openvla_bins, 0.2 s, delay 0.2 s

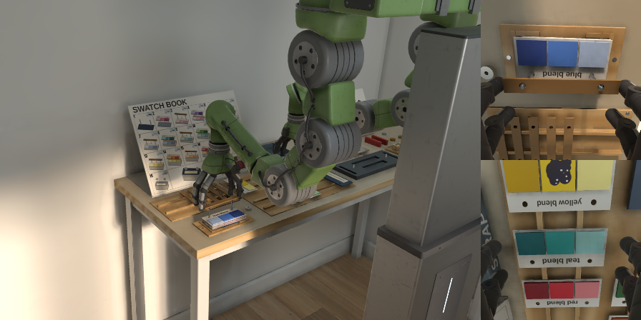R 186 3 1731, -5 92 39, 61 34 -72, 125, tips 18 -70 146, 18 71 147, -18 70 146, -18 -71 146. L -67 113 1403, -5 92 38, -79 20 -58, 117, tips 18 67 146, 18 -66 146, -18 -61 147, -18 61 147. Base. Camera 711, 4 -92 -39

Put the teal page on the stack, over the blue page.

128 136 131 128 128 128 252 128 128 128 128 128 128 128 128 128 128 128 128 127 137 132 128 129 128 205 128 128 128 128 128 128 128 128 128 128 128 128 128 128 128
